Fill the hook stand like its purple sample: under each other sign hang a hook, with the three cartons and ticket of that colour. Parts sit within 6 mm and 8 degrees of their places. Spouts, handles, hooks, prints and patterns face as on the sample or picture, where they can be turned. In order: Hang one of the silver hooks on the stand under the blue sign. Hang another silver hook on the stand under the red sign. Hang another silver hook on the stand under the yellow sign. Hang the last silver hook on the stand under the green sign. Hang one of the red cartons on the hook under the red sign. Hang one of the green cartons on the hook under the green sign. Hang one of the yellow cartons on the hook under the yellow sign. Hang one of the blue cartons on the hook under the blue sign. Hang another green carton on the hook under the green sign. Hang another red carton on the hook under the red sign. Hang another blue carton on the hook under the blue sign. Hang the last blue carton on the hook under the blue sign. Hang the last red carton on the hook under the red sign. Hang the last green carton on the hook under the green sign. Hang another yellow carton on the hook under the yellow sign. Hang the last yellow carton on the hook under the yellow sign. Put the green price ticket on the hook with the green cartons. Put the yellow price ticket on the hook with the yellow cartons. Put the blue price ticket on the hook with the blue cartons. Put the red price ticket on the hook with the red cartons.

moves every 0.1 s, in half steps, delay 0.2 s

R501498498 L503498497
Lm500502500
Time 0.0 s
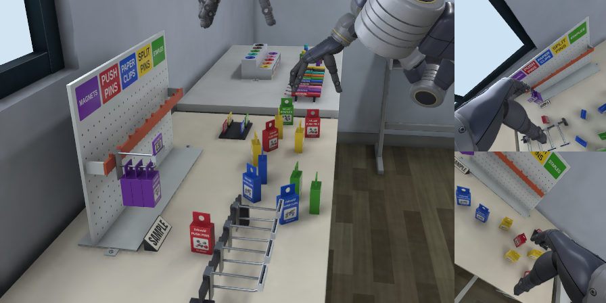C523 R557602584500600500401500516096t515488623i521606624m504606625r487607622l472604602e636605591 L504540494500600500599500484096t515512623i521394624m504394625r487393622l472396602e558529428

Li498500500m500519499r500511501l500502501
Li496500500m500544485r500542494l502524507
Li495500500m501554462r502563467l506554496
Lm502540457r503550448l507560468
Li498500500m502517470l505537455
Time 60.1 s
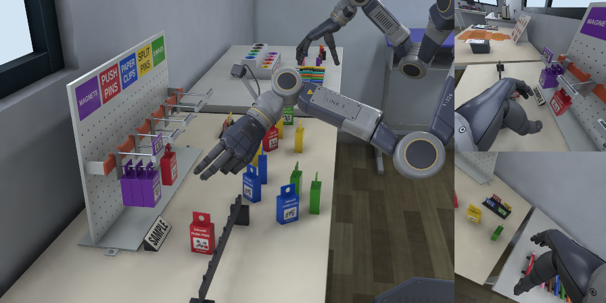C523 R570602659501600500402501521096t515488623i521606624m504606625r487607622l472604602e651604662 L486615497432572515522500598058t515490625i524417625m507416625r490460566l478460559e594608485

hold
hold
hold
hold
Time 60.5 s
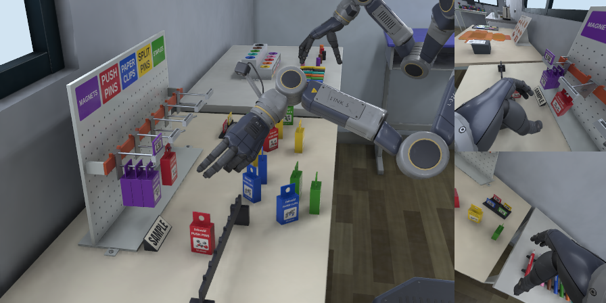C523 R571601658500600500402500521096t515488623i521606624m504606625r487607622l472604602e651605661 L487615497432572515522500598058t515490625i524417625m507416625r490460566l478460559e594608485

Le501506511
Le505512525
Le505514534
Le505514534
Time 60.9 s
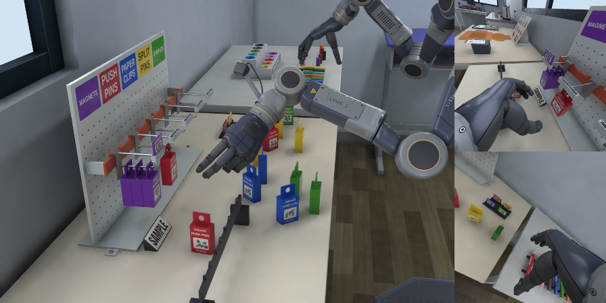C523 R571601658500600500402500521096t515488623i521606624m504606625r487607622l472604602e651605661 L487614497432572515522500598058t515490625i524417625m507416625r490460566l478460559e595609487

L503500500e505512534
L514486502e506510524
L530472508e508508509
L553464509
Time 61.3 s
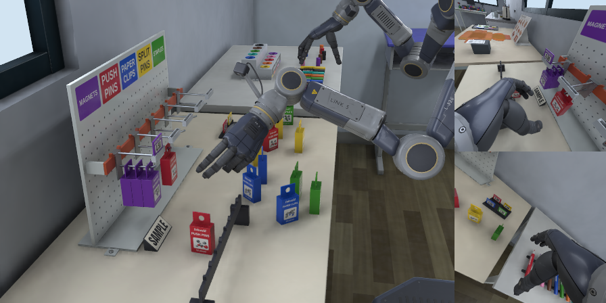C523 R571601658500600500402500521096t515488623i521606624m504606625r487607622l472604602e651604661 L488614497432572515522500598058t515490625i524417625m507416625r490460566l478460559e596612494

L573464510
L590472509
L600482506
L604492502
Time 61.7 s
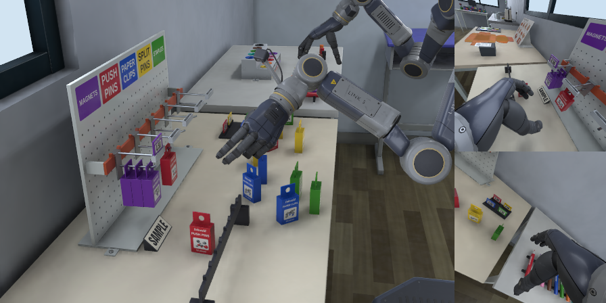C523 R571601658500600500402500521096t515488623i521606624m504606625r487607622l472604602e651605661 L503606499432572515522500598058t515490625i524417625m507416625r490460566l478460559e603616495

L603500499
L603508499502502501500
L603512499
L603516496
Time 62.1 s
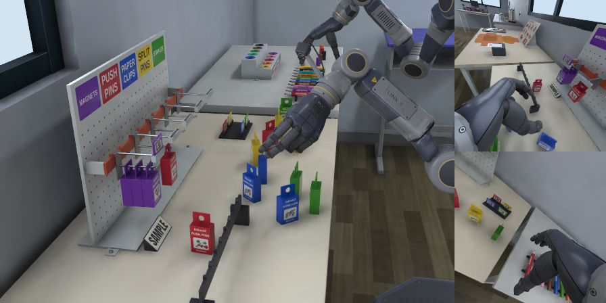C523 R571601658500600500402500521096t515488623i521606624m504606625r487607622l472604602e651604662 L525606500432571515522500598058t515490625i524417625m507416625r490460566l478460559e621623500

L600522496
L595528497500502500500
L586530495e646466567
L566532496502500501500e620460553
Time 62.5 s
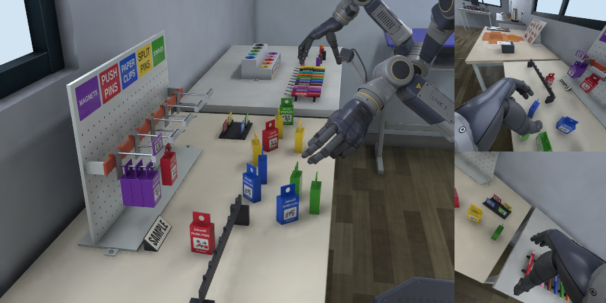C523 R571601658500600500402500521096t515488623i521606624m504606625r487607622l472604602e651604662 L547611499432571516523500597058t515490625i524417625m507416625r490460566l478460559e649624510

L544534498e587462530
L523526498500500500500e548478512
hold
hold
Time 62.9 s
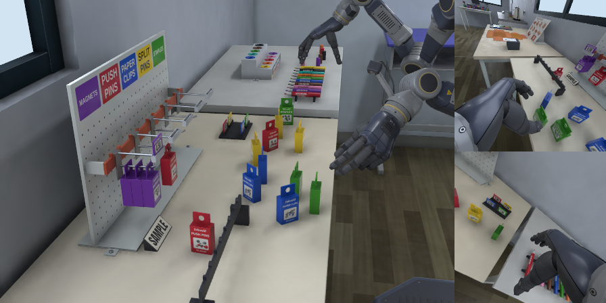C523 R571601659500600500402500521096t515488623i521606624m504606625r487607622l472604602e651604661 L557617499431571517523500597058t515490625i524417625m507416625r490460566l478460559e669616518

hold
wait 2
L503500497
L501502496
hold
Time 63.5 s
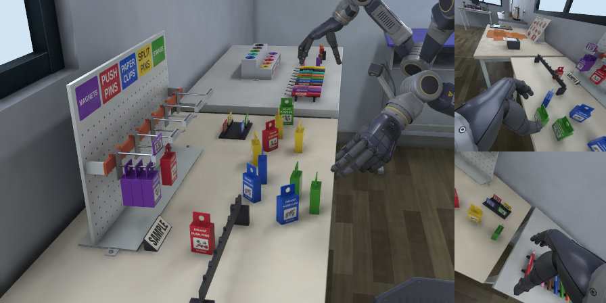C523 R571601659500600500402500521096t515488623i521606624m504606625r487607622l472604602e651604661 L557617499431571516523500597058t515490625i524417625m507416625r490460566l478460559e669616518

hold
hold
L492520501
L480540504
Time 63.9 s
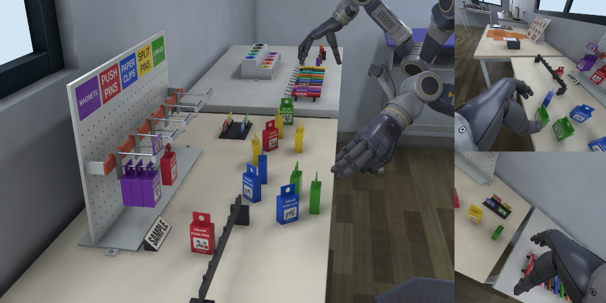C523 R571601659500600500402500521096t515488623i521606624m504606625r487607622l472604602e651604661 L557617499431571516523500597058t515490625i524417625m507416625r490460566l478460559e669616518

L474552506
L471556507
L471558507
L475556505t500496500i500504500m500504500
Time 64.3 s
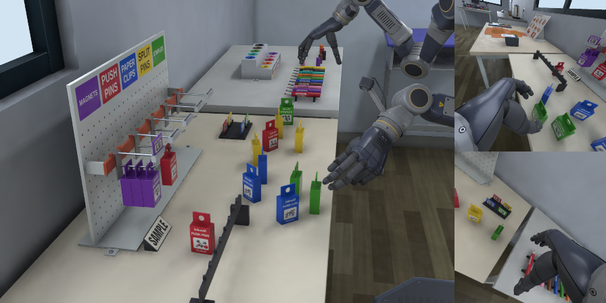C523 R571602659500600500402500521096t515488623i521606624m504606625r487607622l472604602e651604661 L551628500431571516523500597058t515490625i524417625m507416625r490460566l478460559e668617518

L479544503t500495500i500505500m500505500
L485532503i500505500m500505500
L493518502t499496500i500505500m500505500
Lt499496500i500505500m500505500
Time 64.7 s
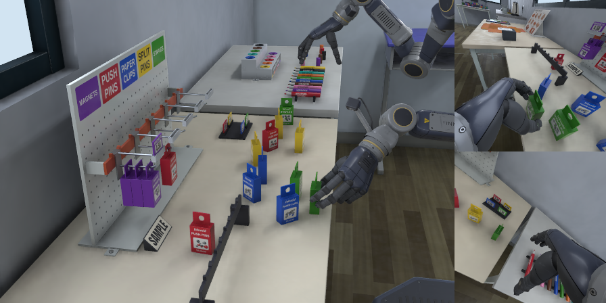C523 R571601659500600500402500521096t515488623i521606624m504606625r487607622l472604602e651604661 L546638501431571516523500597050t516486625i524421625m507421625r490460566l478460559e665618517

Lt500496500i500505500m500505500
Lt500496500i500505500m500505500
Lt500500499i500505500m500505500
Lt500497500i500501500m500501500
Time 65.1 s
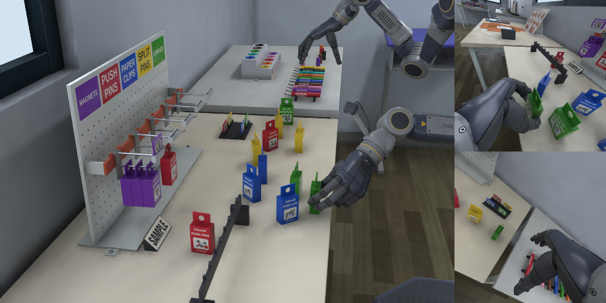C523 R571601659500600500402500521096t515488623i521606624m504606625r487607622l472604602e651604661 L546639501431571516523500597041t515483625i524427625m507427625r490460566l478460559e665619517

L501498498t501492499i499502499m500501499r500500498l501500499
L501484498t501490499r500500497l501500497
L500466500t501491499i499504499m500504499
L499446504r500500497l500500498
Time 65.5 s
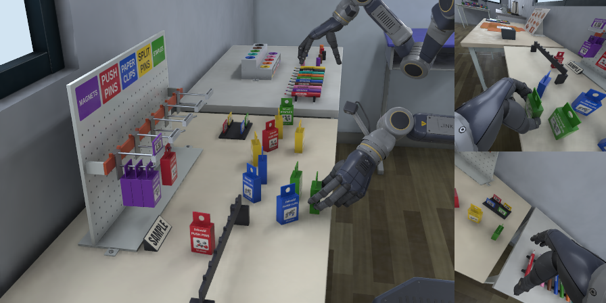C523 R571602659500600500402500521096t515488623i521606624m504606625r487607622l472604602e651604661 L546637501431571516523500597040t515482624i524427625m507427625r491460564l479460558e664619517

L500428513r500500497l500500498
L494416529l500500498
L487412546t500492499r500500497l500499498
L479422564
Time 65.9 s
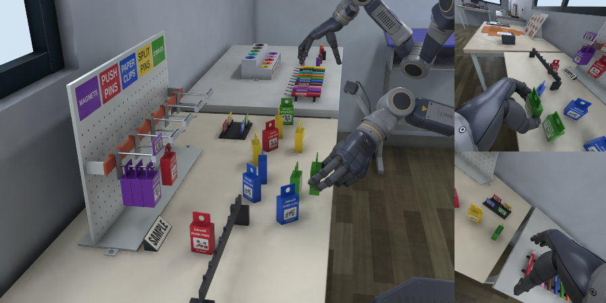C523 R571601659500600500402500521096t515488623i521606624m504606625r487607622l472604602e651604661 L545623505431571516523500597039t515482624i523427625m507427625r491460561l479460555e657622513

L471436577
L461454588r499499499l500499498
L455468593500498500500
L449482593
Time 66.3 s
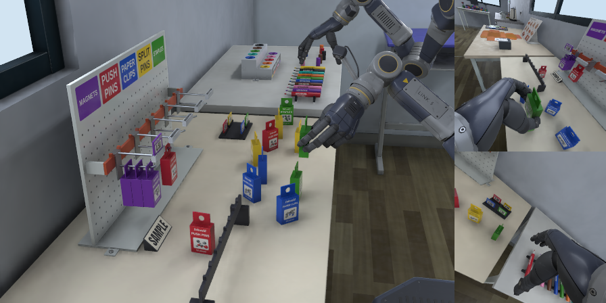C523 R571601658500600500402500521096t515488623i521606624m504606625r487607622l472604602e651604661 L539609521431571516523500597039t515482624i523427625m507427625r490460559l479459553e626624502

L446490591i500504500r500498499
L440500588
L437506586
L433512582e433458545
